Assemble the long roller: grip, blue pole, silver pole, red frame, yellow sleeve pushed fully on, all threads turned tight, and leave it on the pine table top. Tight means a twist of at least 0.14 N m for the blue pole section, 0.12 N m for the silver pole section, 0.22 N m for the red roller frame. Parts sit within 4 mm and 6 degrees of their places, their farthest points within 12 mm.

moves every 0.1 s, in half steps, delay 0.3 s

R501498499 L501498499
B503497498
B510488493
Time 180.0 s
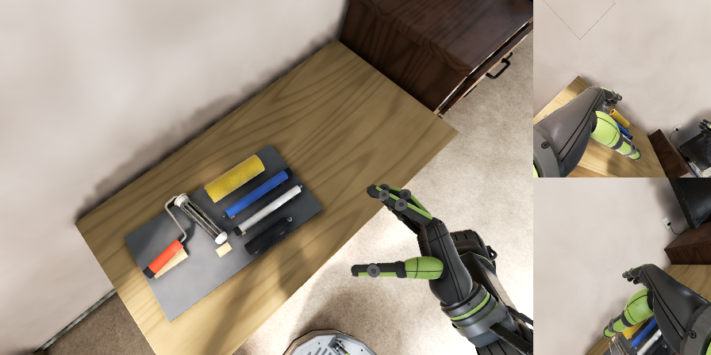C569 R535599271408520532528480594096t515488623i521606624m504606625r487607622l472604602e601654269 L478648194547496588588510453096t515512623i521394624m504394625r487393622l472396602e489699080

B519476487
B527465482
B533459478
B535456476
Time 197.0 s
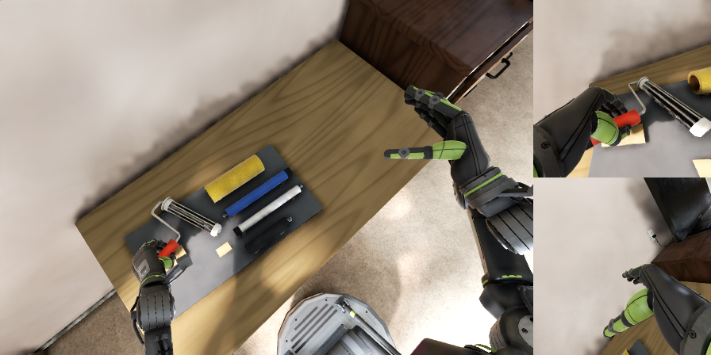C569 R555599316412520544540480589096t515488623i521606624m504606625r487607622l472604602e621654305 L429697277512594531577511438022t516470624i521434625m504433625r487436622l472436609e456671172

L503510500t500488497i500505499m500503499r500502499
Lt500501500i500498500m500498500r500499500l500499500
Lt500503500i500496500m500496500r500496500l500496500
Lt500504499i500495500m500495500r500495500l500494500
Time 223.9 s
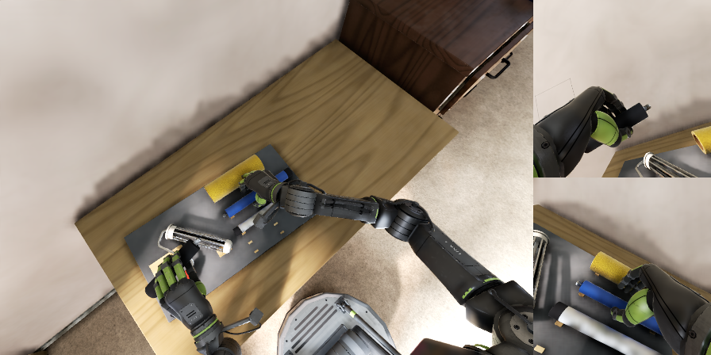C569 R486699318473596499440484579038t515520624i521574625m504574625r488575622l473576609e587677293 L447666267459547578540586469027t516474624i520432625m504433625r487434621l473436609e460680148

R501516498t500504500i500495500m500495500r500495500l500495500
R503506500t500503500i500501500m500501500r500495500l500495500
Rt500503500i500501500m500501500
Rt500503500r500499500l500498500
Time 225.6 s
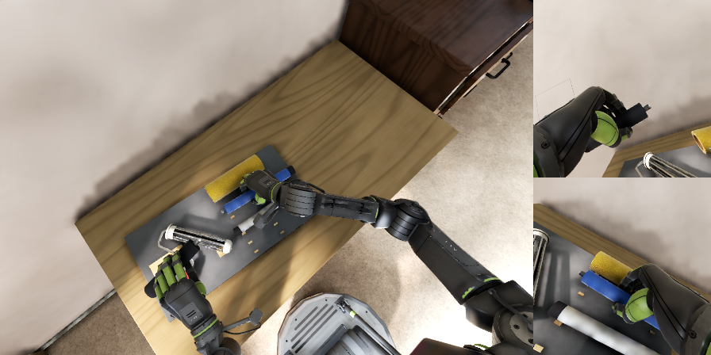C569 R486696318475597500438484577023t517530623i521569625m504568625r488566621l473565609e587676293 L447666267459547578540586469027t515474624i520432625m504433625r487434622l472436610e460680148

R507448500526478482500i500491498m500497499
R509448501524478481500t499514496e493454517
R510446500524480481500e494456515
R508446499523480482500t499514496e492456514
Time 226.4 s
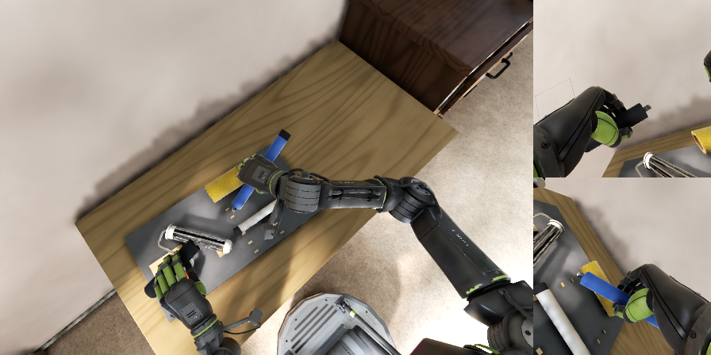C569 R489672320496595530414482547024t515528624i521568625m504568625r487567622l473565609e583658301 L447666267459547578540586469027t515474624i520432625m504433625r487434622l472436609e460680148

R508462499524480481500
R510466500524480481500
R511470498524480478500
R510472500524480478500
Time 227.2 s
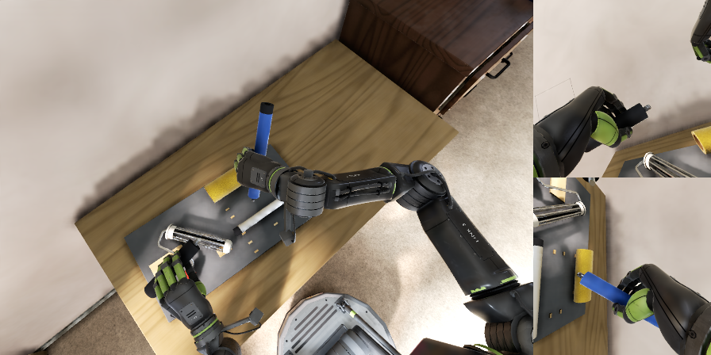C569 R493654321509576564401500513024t515528624i521568625m504568625r487567622l473565609e581643304 L447666267459547578540586469027t515474624i520432625m504433625r487434622l472436609e460679148

R512498501524482478500
R512500501522482477500
R512500501522480477500
R512500501521480478500
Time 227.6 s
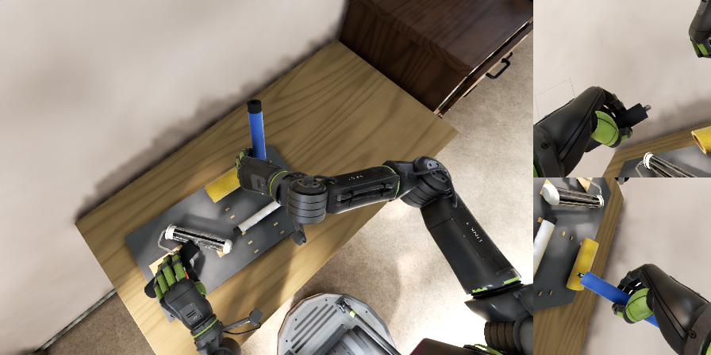C569 R495651322510562578401516500024t515528624i521568625m504568625r487567622l473565609e582639304 L447666267459547578540586469027t515474624i520432625m504433625r487434622l472436609e460679148

R513502499521482478500
R512502501522484477500
R512502501522484477500
R512502501522482477500
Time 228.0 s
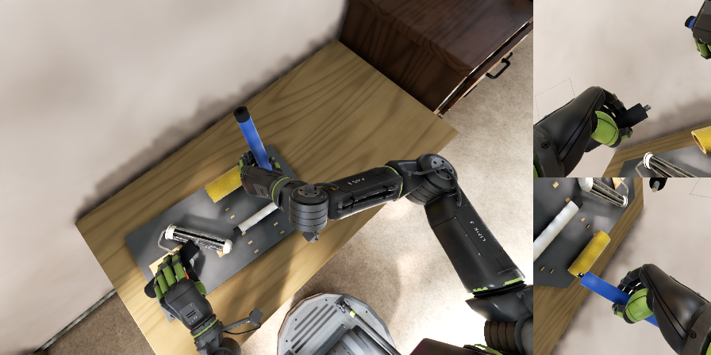C569 R497651323508546588407534490024t515528624i521568625m504568625r487567622l473565609e583637305 L447666267459547578540586469027t515474624i520432625m504433625r487434622l472436609e460679148

R513502502522482477500e511486505
R513502502522482477500e510484503
R513504502521484475500m501497498l499500500
R513504502522484474500
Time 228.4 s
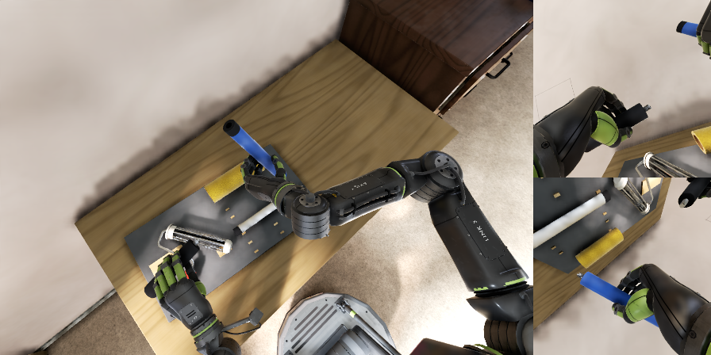C569 R499651323502529596416553486024t515528624i521568625m504568625r487567622l473565609e585635305 L447666267459547578540586469027t515474624i520432625m504433625r487434622l472436609e460679148

R513504502522484474500
R513504502521484475500t500516495i500491498m500496499
R513504502521484475500t500517495r500497499l500499500
R515504503521484475500t500519494i499489497m500494499
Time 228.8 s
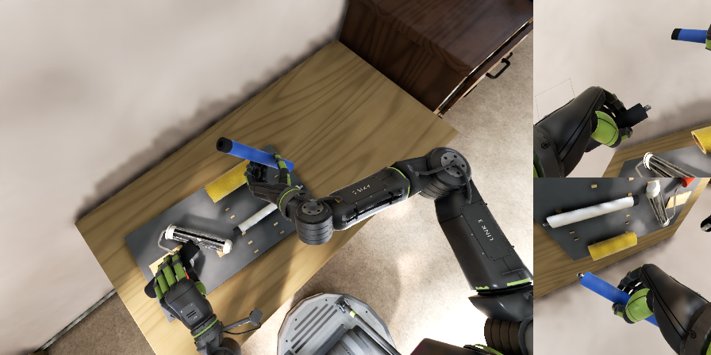C569 R501652324493513599430570486024t515529624i521568625m504568625r487567622l472566609e587632306 L447666267459547578540586469027t515474624i520432625m504433625r487434622l472436609e460679148

R515504503522484474500 L506498499502500501500
R512504504522484474500 L509498501504500505500
R512504504519486474500t500517494 L512498504507498510500
R514504505519486474500 L516500509512498514500
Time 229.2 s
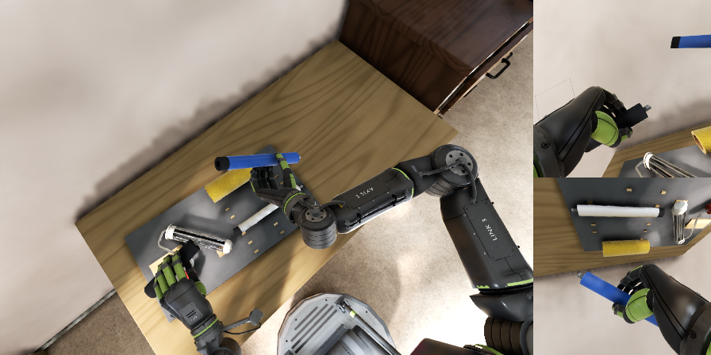C569 R503653325482499598447584491024t515529624i521568625m504568625r487567622l472566609e590631307 L447666267459547578540586469027t515474624i520432625m504433625r487434622l472436609e460679148

R515504503522486474500t499516495m500495498l501499500 L519502511515498516500
R513504502522486474500 L522500514516498519500
R514504505520486473500t500518495 L523502512517498520500
R514506505518486471500 L523504512517498520500
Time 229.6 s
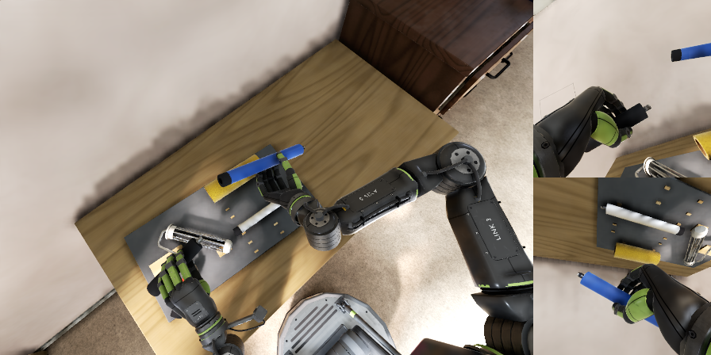C569 R504654326469489595466594500024t515529624i520568625m504567625r487566622l472565609e592629307 L449666268456540580534590475027t515474624i520432625m504433625r487434622l472436609e463683149

R508506499520486473500e501486498 L522502514516498519500
R500506490519486474500 L519500511515498516500
R485506477515490479500t500517495 L514500508512500514500
R465508460508494489500 L511500505507500510500
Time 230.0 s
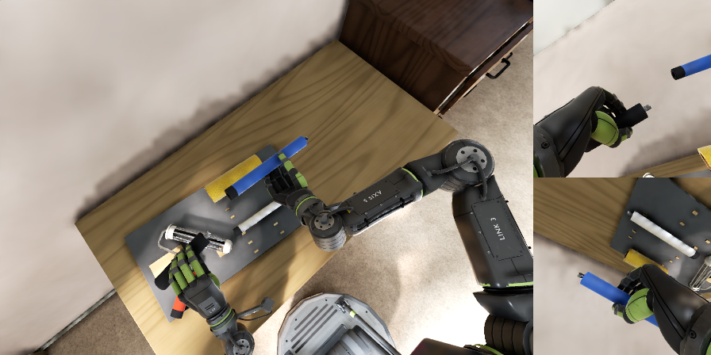C569 R507655327456482588487598513024t515529624i520568625m504567625r487566622l473565609e595627307 L453667272450522584521597487027t515474624i520432625m504433625r487434622l472436609e469690153

R460506456504498495500t499516496i500490498 L508498503505500506500
R470504466
R483500480
R494498491t500515496i500491498m500496499r500498500l499500500
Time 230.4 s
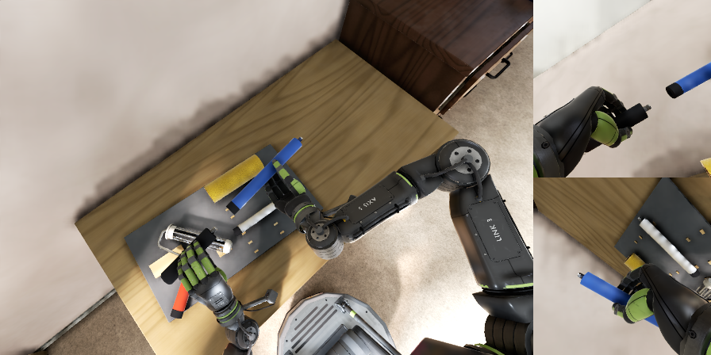C569 R504657323447480582500597523024t515529624i520568625m504567625r487566622l473565609e589625306 L456667274448510585511599495027t515474624i520432625m504433625r487434622l472436609e471693157

R501498496t500513496i500492498
Rt500511497i500493499m500497499
Rt499510497i500494499l500499500
Li501522493m500511496r500504499
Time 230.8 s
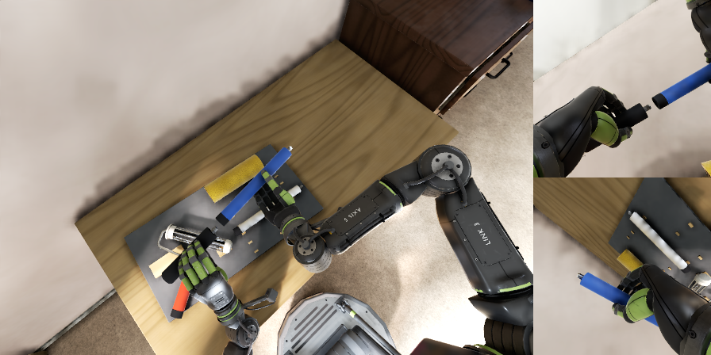C569 R498658317446480582501597524024t515528624i521568626m504567625r487567622l473565609e582626304 L457667274447508585510599497027t515474624i520432625m504433625r487434622l472436609e472693157

Rt499509497
R501498496t500509498m500497499
R499498492499498502500t500510497 Li499520493
R498498489t500513497i500493498
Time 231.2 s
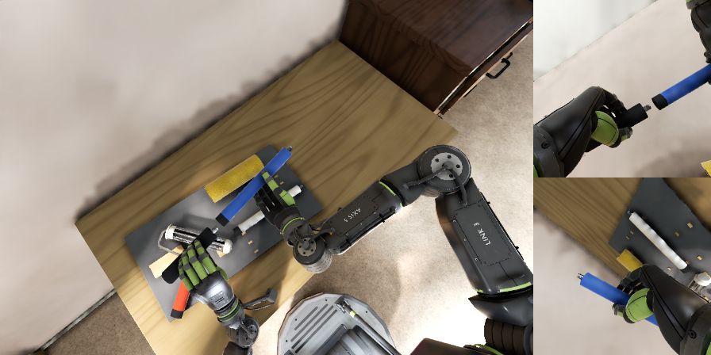C569 R497658317446480582501597524025t515528624i521568626m504568625r487567622l472566609e582626304 L457667274447508585510599497027t515474624i521432625m504433625r487434622l472436609e472693157

R500498493l501499500
R501498496t500514496i500492498m501496499
R501498498r501497499
hold
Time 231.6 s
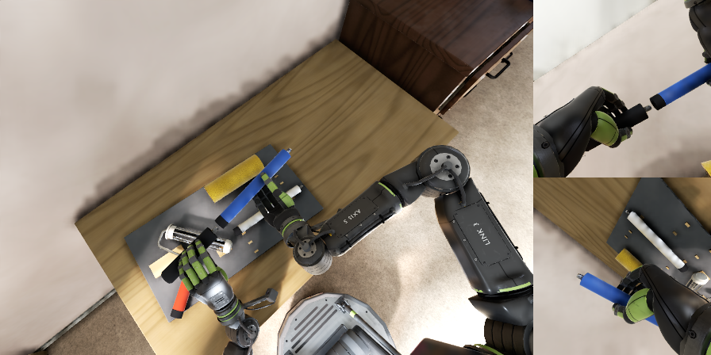C569 R497659315445480581500597524025t515528624i521568626m504568625r487567622l472566609e582626304 L457667274447508585510599497027t515475624i523432625m503433625r487434622l472435609e472693157

hold
R501502498498502503500
R499504494
R498502493499500502500
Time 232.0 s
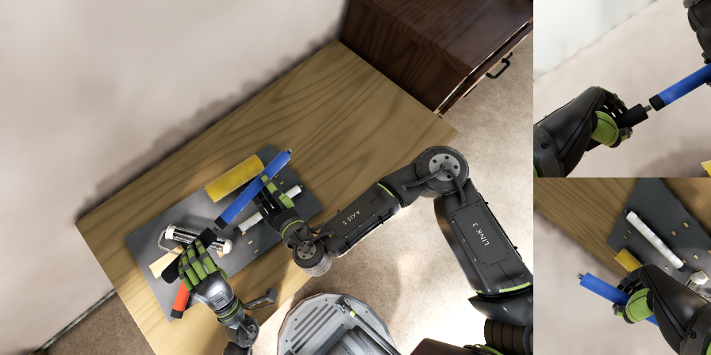C569 R497659315445480581500597524024t515528624i521568626m504568625r488567622l473566609e581626304 L457667274447508585510599497027t515475624i523432625m503433625r487434622l472435609e472693157

R496500492499500502500
R496500492t501513497r500498499l499499500
R498498493
R499498494
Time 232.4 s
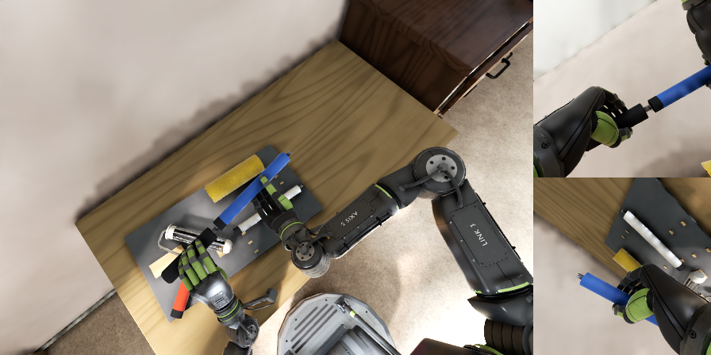C569 R496660314446481582499597522024t515528624i521568626m504568625r488567622l473566609e580627304 L457667274447508585510599497027t515475624i523432625m503433625r487434622l472435609e472693157

R499498494
hold
Rt499512497i500493499r500499500l500498500
Rt499511497
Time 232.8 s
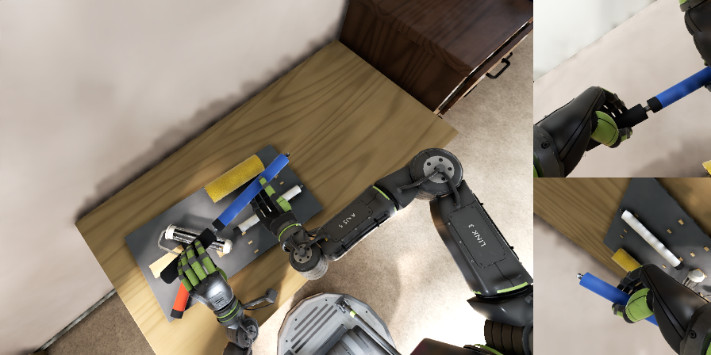C569 R495660313447481582499598522024t516528624i521568626m505568625r488567622l473566609e579627303 L456667274447508585510599497027t515475624i522432625m503433625r487433622l472435609e472693157

Ri499493498 Lt502464485i498520493m501511496
Rt499509498i499494498
R504496501m499497499l501498500
R508496503
